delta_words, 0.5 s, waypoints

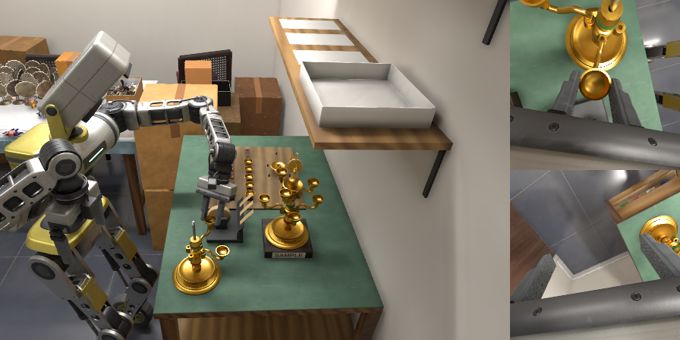R -341 618 582, 0 100 0, 21 0 98, 110. L -98 801 852, -17 91 -38, -91 0 41, 37. Base. Camera 966, 3 58 81, 100 -5 0

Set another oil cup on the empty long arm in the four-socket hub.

L down 5 tipaway 0 close 10 B500500500
